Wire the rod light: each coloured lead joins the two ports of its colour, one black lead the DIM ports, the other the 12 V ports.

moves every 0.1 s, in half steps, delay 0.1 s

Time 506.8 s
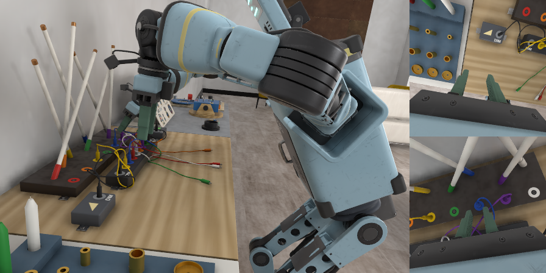C515 R425576537451587505510500599026e506510584 L470543409490599501507500600042e533501359

R549430477496508463500e501458474
R560446468496508463503
R569468457496510465500
R576488454494510465500
R578504452492510465500
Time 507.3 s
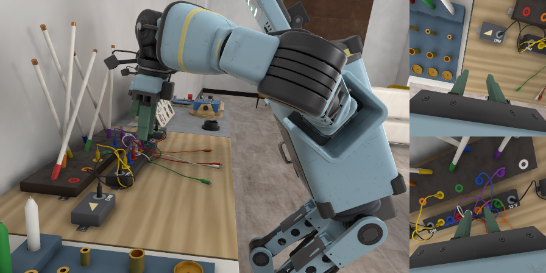C515 R440562528482598504519500598029e507501579 L470543409490599501507500600042e533502359

R576512450492510465504
R576514448492510465500
R576514450492510465500
R576514450492510465500e492514483
R576514450490510465503e493514487
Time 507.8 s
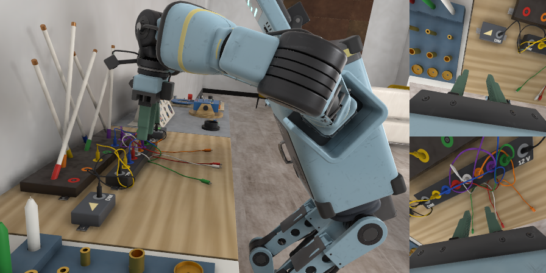C515 R461564515514599496528500596033e505504575 L470543409490599501507500600042e533502359

R576514450490510467500
R576514452488510466500
R576514450488508466500
R576514450488510466503
R576514450486510466500
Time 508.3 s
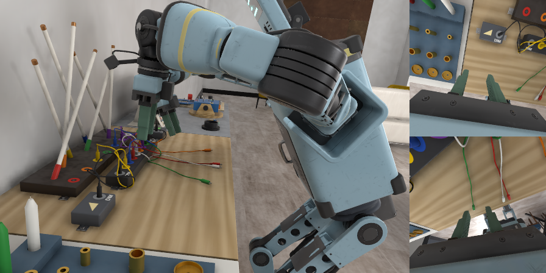C515 R482568501543589483536500593038e503510572 L470543409490600501507500600042e533501359

R576514450486510466500e496540502
R574520452485510468500e496540500
R572528454485510468503e498552502
R563542459483510468500e498566500
R552552466485508472500
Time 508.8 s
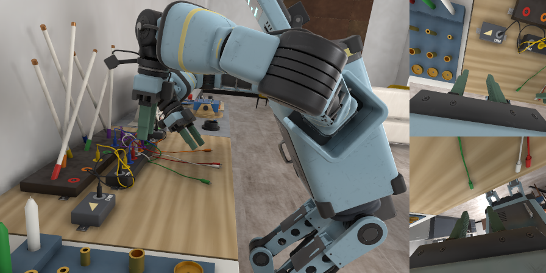C515 R502574487565568467545500589042e501522572 L470543409490599501507500600042e533501359

R535552478490506481500
R520542486495504491500
R509526495
R504510498498500500500
R500502500
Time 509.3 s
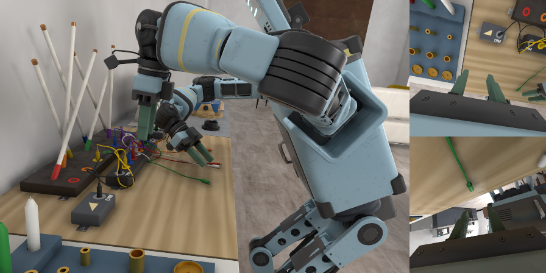C515 R509585483572558460548500587042e502535572 L470543409490599501507500600042e533502359

hold
hold
hold
R498522498500500500483
R496544496500502500500
R497556494
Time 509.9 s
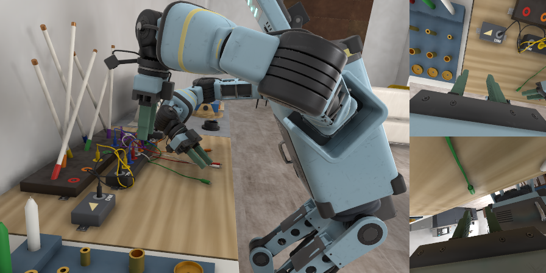C515 R509588483572557460549500587026e502537572 L470543409490599501507500600042e533502359

R494554495502502500500
R496548498
R498536498500502502500e503512494
R500520500
hold
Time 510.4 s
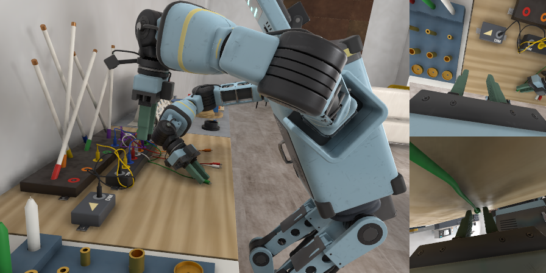C515 R508600482571558459550500587024e503544569 L470543409490599501507500600042e533502359

hold
R500504502500500500476
hold
R500504500
hold
hold
